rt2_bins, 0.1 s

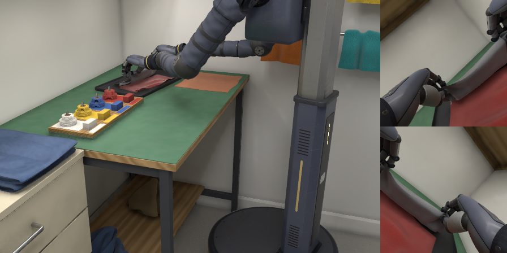R 734 -169 67, 61 7 -79, 77 20 61, 0, tips 16 52 119, 22 61 126, 3 55 124, -12 51 122, -27 53 109. L 711 40 67, 60 6 -80, -80 4 -60, 0, tips 19 -48 121, 21 -60 126, 4 -43 123, -13 -47 121, -27 -49 110. Base. Camera -578 1457 596, 52 -76 -38, -83 -56 0

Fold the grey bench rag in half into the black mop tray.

0 125 127 125 129 127 128 255 128 128 128 128 128 128 128 128 128 128 128 128 128 128 128 125 127 125 128 128 128 255 128 128 128 128 128 128 128 128 128 128 128 128 128 128 128 128 128 128
